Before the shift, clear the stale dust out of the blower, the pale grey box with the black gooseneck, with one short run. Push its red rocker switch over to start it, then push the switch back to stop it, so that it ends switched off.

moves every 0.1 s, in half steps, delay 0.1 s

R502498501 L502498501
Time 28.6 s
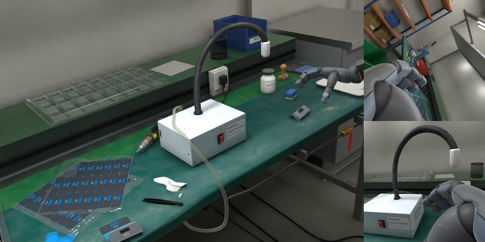C526 R586623529427564476452477584083t517489604i526592607m507592607e668610583 L615581409438482576578481559082t517511604i526408607m507408607e725616416

Rt509506502i500503499m500503499
Rt536528499i500511497m500511497
Rt551554486i500527488m500527488
Rt541574469i500528486m500528486
Rt506578459i500523485m500523485
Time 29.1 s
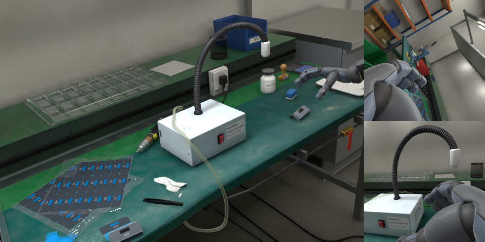C526 R586623529427564476452477584072t558520601i526608601m507608601e668610583 L616581409438482576578481559082t517511604i526408607m507408607e725616416

R501498502t486555468i500512490m500512490
Rt480530482i500507493m500507493
Rt489509497i500504496m500504496
Rt496503499
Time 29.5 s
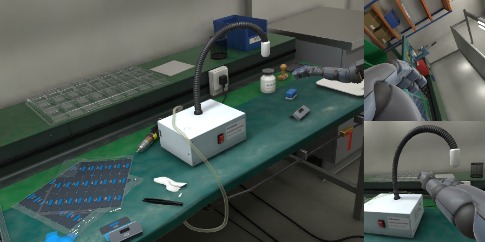C526 R586623529427564476452477584024t555586564i526626588m507626588e668610583 L615581409438482576578481559082t517511604i526408607m507408607e725616416

R490502494503498497500i500502498m500502498
R474508486511496493500t500500501i500502498m500502498
R455516477518496489500t499500500
R440522468525494485500t499501500
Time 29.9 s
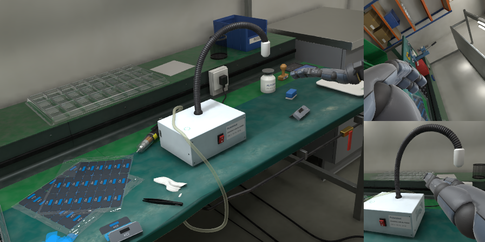C526 R582624527430568478449474582026t554587564i526629586m507629586e662614579 L616581410438482576578481559082t517511604i526408607m507408607e725616416

R433526466526492483500t499501499i500501499m500501499
R433526466526492483500
R433528466528492482500t499501500
R433528466528492482500t498501500
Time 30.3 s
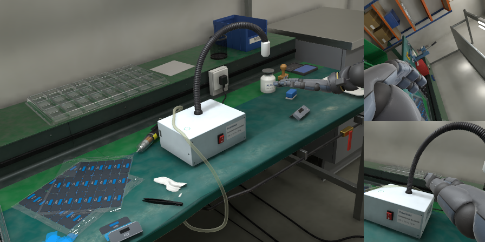C526 R568631519440579490441465573027t553587563i526630584m507630584e648620567 L615581410438482576578481559082t517511604i526408607m507408607e725616416

R434530468526492483500
R434532470526492483500
R435536474526490483500
R436538476526490483500e431492460
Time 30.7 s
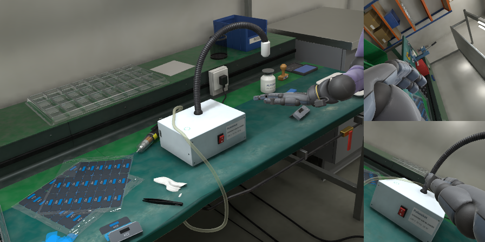C526 R553639513452588504432460561026t552588563i526630584m507630584e633621557 L615581409438482576578481559082t517511604i526408607m507408607e725616416

R443538480525492485500t501500500e438490463
R453538488522494488500
R468534496518494489500
R480526501513496493500t498501500
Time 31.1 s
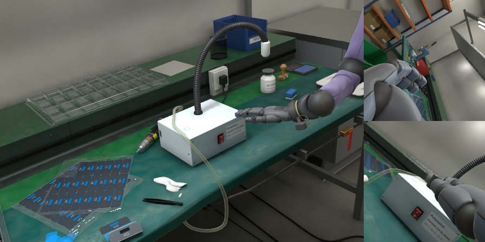C526 R542648509461590518424458550027t554587563i526630584m507630584e623619550 L615581409438482576578481559082t517511604i526408607m507408607e725616416

R490516503507498496500t497501500
hold
hold
R502496501
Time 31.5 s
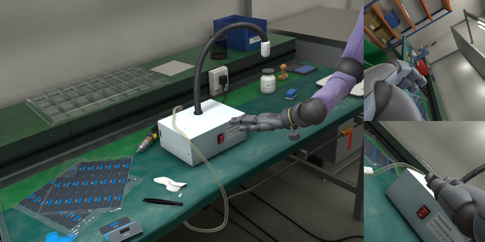C526 R540651509463590522422457546026t551588563i526630584m507630584e622619549 L615581410438482576578481559082t517511604i526408607m507408607e725616416

hold
hold
R502496501
hold
R502496501
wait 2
R492530510
R484562517
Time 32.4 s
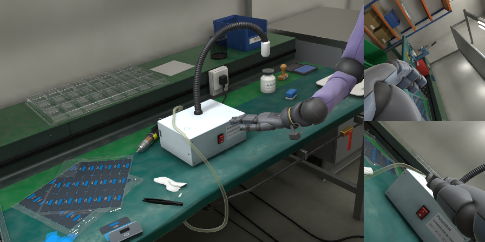C526 R540651510463590522422457547026t551588563i526630584m507630584e622619549 L615581409438482576578481559082t517511604i526408607m507408607e725616416

R479578522
R479576522
R481558522
R483538521
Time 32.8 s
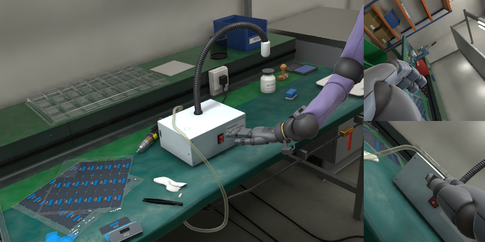C526 R535668514463590522422457546026t551588563i526630584m507630584e619618547 L615581409438482576578481559082t517511604i526408607m507408607e725616416

R485518521
R488504518
R490496515
R490494517
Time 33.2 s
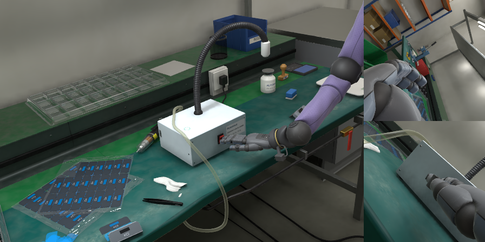C526 R532672517463590522422457546026t551588563i526629585m507629585e618617548 L616581409438482576578481559082t517511604i526408607m507408607e725616416

hold
hold
hold
R501498502
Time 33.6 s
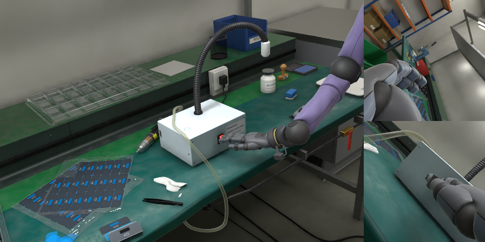C526 R531671518462590522423456546025t551588563i526629585m507629585e618617548 L616581409438482576578481559082t517511604i526408607m507408607e725616416

R507498494
R511502489497500497500
R513508488e497498495
R509514494
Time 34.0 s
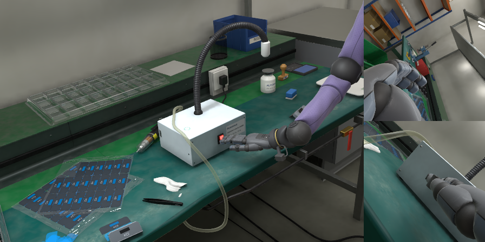C526 R533673516464591522422458546026t551588563i526630585m507630585e618617547 L615581410438482577578481559082t517511604i526408607m507408607e725616416

R504516499
R501514502
R497508505
R496504507
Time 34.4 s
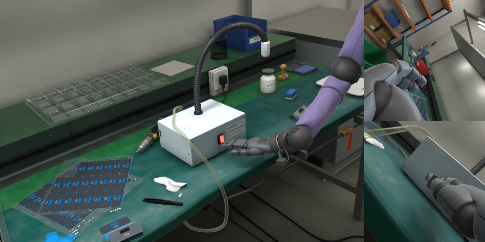C526 R533676516464591522422458546026t551588563i526630585m507630585e617617546 L615581409438482576578481559082t517511604i526408607m507408607e725616416

R494500510
R493498512
R493498512
R491502515
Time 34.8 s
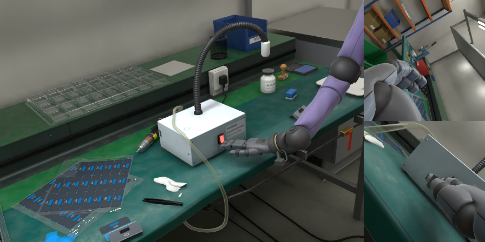C526 R531677518463590522422457546025t551588563i526629585m507629585e616616546 L616581409438482576578481559082t517511604i526408607m507408607e725616416

R494504510
hold
hold
hold
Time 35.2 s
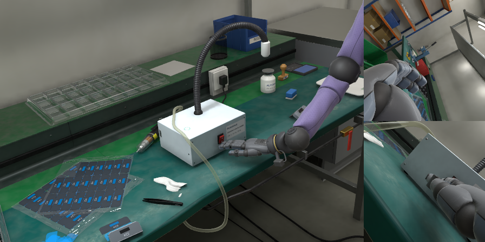C526 R531677518463590522422457546025t551588563i526629585m507629585e616616546 L616581409438482576578481559082t517511604i526408607m507408607e725616416

R504498499
R513496486
R525486471
R534472458
R539452450
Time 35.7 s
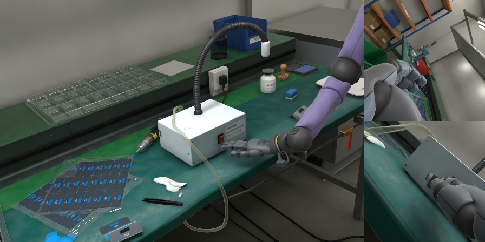C526 R534676514463591522422458546026t551588563i526630585m507630585e619617544 L615581410438482577578481559082t517511604i526408607m507408607e725616416

R540436448
R540422450
R536414455e512504491
R526420464e504502491
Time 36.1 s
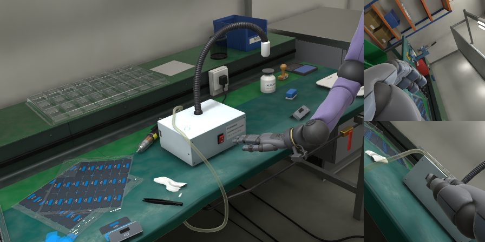C526 R543661503464591521422458546026t551588563i526630585m507630585e624619542 L616581409438482576578481559082t517511604i526408607m507408607e725616416

R519436476e499500490
R511462489
R503486497
hold
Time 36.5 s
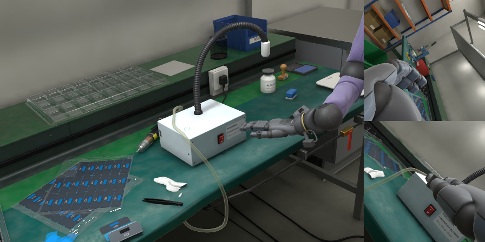C526 R546651499464591521422458546026t551588563i526630585m507630585e624619541 L616581409438482576578481559082t517511604i526408607m507408607e725616416

hold
hold
hold
hold
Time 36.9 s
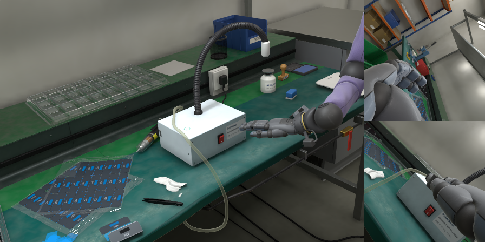C526 R546651498464591521422458546026t551588563i526630585m507630585e624619541 L615581409438482576578481559082t517511604i526408607m507408607e725616416

hold
hold
hold
hold
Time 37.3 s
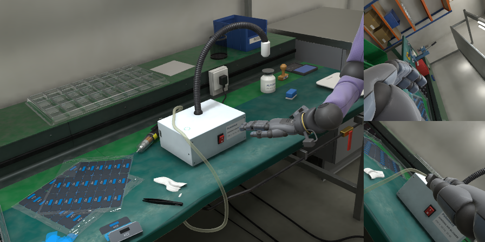C526 R546651498464591521422458546026t551588563i526630585m507630585e624619541 L615581409438482576578481559082t517511604i526408607m507408607e725616416

done
